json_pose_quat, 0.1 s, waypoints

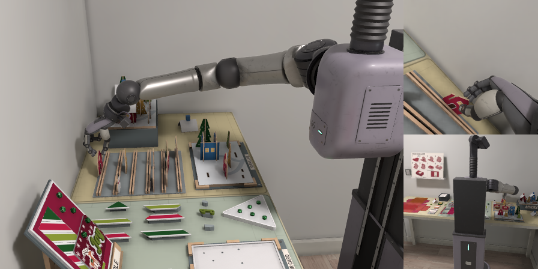R 636 -317 71, 1 0 -100, 100 -5 1, 14, tips 13 26 105, 20 53 106, 5 52 106, -8 34 55. Base. Camera 450 728 614, -10 -90 -43, -99 10 1
{"arm": {"position": [0.636, -0.317, 0.071], "rotation": [0.003, 0.725, 0.688, 0.002], "gripper": 0.014, "thumb": [0.013, 0.026, 0.105], "index": [0.020, 0.053, 0.106], "middle": [0.005, 0.052, 0.106], "ring": [-0.008, 0.034, 0.055]}, "base": [0.000, 0.000, 0.000]}

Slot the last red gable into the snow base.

{"arm": {"rotation": [0.000, 0.726, 0.688, -0.001], "gripper": 0.007, "thumb": [0.013, 0.031, 0.105], "index": [0.020, 0.047, 0.106], "middle": [0.005, 0.046, 0.106]}}
